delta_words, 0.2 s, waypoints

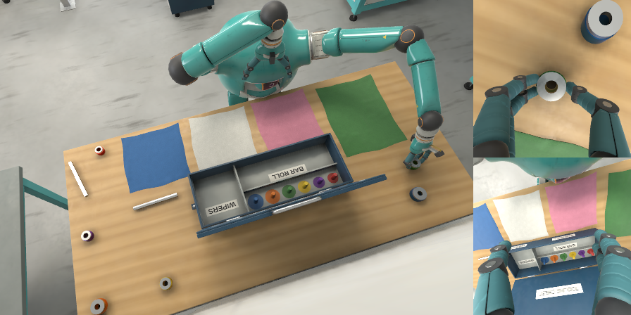R 86 810 642, 0 100 0, 99 0 12, 126, tips 0 -75 146, 12 74 147, -12 74 147. L 701 1147 458, 19 94 -29, -85 1 -53, 39, tips 0 28 145, 12 -28 146, -12 -28 147. Base. Camera 1180, -2 92 39, 100 2 0

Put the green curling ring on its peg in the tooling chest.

R right 0 L left 10 up 70 away 10 tipaway 0 close 15t500484495i500513497m500513497 B500500500
